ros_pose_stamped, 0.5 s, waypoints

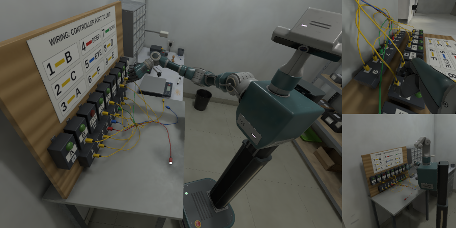R 504 -631 999, 76 -30 -58, 37 93 1, 17, tips 15 25 124, 15 69 125, 6 43 70, -10 41 63, -22 40 57. Base. Camera 611 336 1562, -32 -69 -65, -94 30 15
pose: {position: {x: 0.5041, y: -0.6310, z: 0.9991}, orientation: {x: 0.170, y: 0.873, z: -0.084, w: 0.450}}
gripper: {position: 0.0166}
thumb: {thumb_x: 0.0149, thumb_y: 0.0248, thumb_z: 0.1239}
index: {index_x: 0.0153, index_y: 0.0693, index_z: 0.1252}
middle: {middle_x: 0.0065, middle_y: 0.0434, middle_z: 0.0697}
ring: {ring_x: -0.0100, ring_y: 0.0410, ring_z: 0.0629}
little: {little_x: -0.0217, little_y: 0.0396, little_z: 0.0566}
base: {forward: 0.0000, left: 0.0000, turn_left: 0.000}

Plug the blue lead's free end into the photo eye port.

pose: {position: {x: 0.4599, y: -0.6136, z: 1.0253}, orientation: {x: 0.181, y: 0.871, z: -0.092, w: 0.447}}
gripper: {position: 0.0173}
thumb: {thumb_x: 0.0149, thumb_y: 0.0241, thumb_z: 0.1241}
index: {index_x: 0.0154, index_y: 0.0698, index_z: 0.1252}
middle: {middle_x: 0.0065, middle_y: 0.0430, middle_z: 0.0736}
ring: {ring_x: -0.0100, ring_y: 0.0400, ring_z: 0.0658}
little: {little_x: -0.0218, little_y: 0.0399, little_z: 0.0589}
base: {forward: -0.0002, left: 0.0002, turn_left: -0.001}
